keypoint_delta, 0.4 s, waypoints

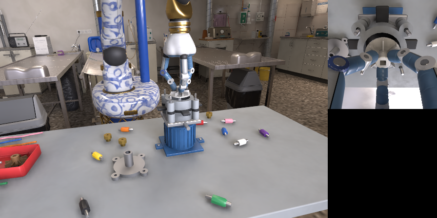R 41 161 598, 0 100 0, 96 1 -30, 16, tips 0 -15 146, 15 8 146, -14 8 146. Base. Camera 1160, -1 36 93, 100 3 0

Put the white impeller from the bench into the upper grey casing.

R499505503514500491486500500t500509496i487493493m513492492 B500500500
